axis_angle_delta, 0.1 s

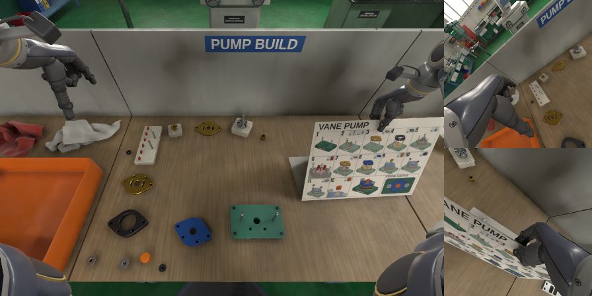R 530 -496 247, -47 -1 -88, 88 2 -47, 0, tips 15 45 122, 23 56 125, 5 57 123, -10 43 56, -22 42 51. L 460 306 429, 0 0 -100, -100 0 0, 72, tips 15 12 123, 15 -105 124, 6 -44 79, -10 -40 72, -22 -38 67. Base. Head 0 53. Camera 108 -1 706, 60 0 -80, 0 -100 0

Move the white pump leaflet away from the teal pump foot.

right position: 0.0 0.0 0.0; gripper: 0.1; thumb: 0.7 4.0 -2.8; index: -0.5 -2.7 -1.6; middle: 0.0 -1.9 -1.2; ring: 0.0 0.0 0.0; little: 0.0 0.0 0.0
left position: 0.0 0.0 0.0; gripper: 7.1; thumb: 0.0 0.0 0.0; index: 0.0 -0.1 0.0; middle: 0.0 0.1 -0.5; ring: 0.0 0.0 -0.5; little: 0.1 -0.1 -0.7
base: 0.0 0.0 0.0
